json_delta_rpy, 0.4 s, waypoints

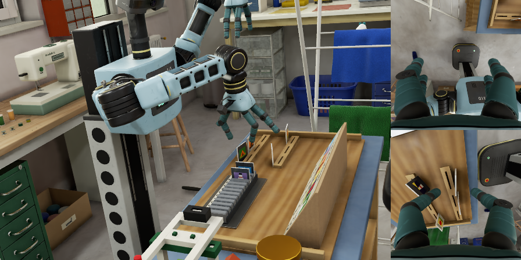R 457 -185 84, 3 13 -99, -98 20 0, 53, tips 19 -34 131, 19 35 131, -19 92 115, -19 -92 115. L 341 162 310, 0 0 -100, 0 -100 0, 112, tips 19 66 131, 19 -66 131, -19 -66 131, -19 66 131. Base. Camera 891 -1329 560, -43 84 -35, 90 41 -12

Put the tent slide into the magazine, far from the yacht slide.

{"right": {"position": {"x": -0.1, "y": -0.7, "z": -24.7}, "thumb": {"thumb_x": 0.0, "thumb_y": -0.2, "thumb_z": -0.1}, "index": {"index_x": 0.0, "index_y": 0.1, "index_z": 0.0}, "middle": {"middle_x": 0.0, "middle_y": -0.7, "middle_z": 0.7}, "ring": {"ring_x": 0.0, "ring_y": 0.7, "ring_z": 0.7}}, "left": {"position": {"x": 0.0, "y": 0.1, "z": 0.0}, "rotation": {"roll": 0.0, "pitch": -0.1, "yaw": 0.0}}, "base": {"forward": -0.1, "left": 0.2, "turn_left": 0.0}}
